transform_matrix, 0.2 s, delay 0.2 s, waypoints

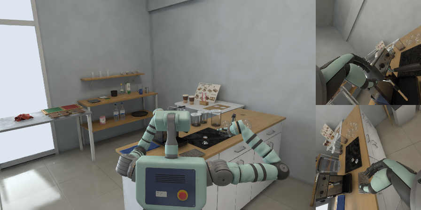R 481 -289 268, 62 76 -17, 48 -54 -69, 24, tips 13 21 104, 20 58 105, 5 58 105. L 678 66 281, 55 -16 -82, -83 2 -55, 27, tips 13 -20 104, 20 -59 105, 6 -59 106. Base. Camera -875 -77 784, 96 13 -24, 13 -99 -3
right matrix: 0.621 0.475 0.624 0.481 -0.354 -0.540 0.764 -0.289 0.700 -0.695 -0.167 0.268; gripper: 0.024; thumb: 0.013 0.021 0.104; index: 0.020 0.058 0.105; middle: 0.005 0.058 0.105
left matrix: -0.102 -0.832 0.545 0.678 -0.987 0.017 -0.158 0.066 0.122 -0.554 -0.823 0.281; gripper: 0.027; thumb: 0.013 -0.020 0.104; index: 0.020 -0.059 0.105; middle: 0.006 -0.059 0.106
base: 0.000 0.000 0.000

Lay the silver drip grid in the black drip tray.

right matrix: 0.712 0.324 0.623 0.523 -0.470 -0.439 0.766 -0.259 0.521 -0.838 -0.160 0.224; gripper: 0.025; thumb: 0.013 0.020 0.104; index: 0.020 0.058 0.106
left matrix: -0.249 -0.811 0.529 0.642 -0.963 0.149 -0.225 -0.026 0.103 -0.565 -0.818 0.270; gripper: 0.026; index: 0.020 -0.058 0.105; middle: 0.006 -0.059 0.105
base: 0.000 0.000 0.001
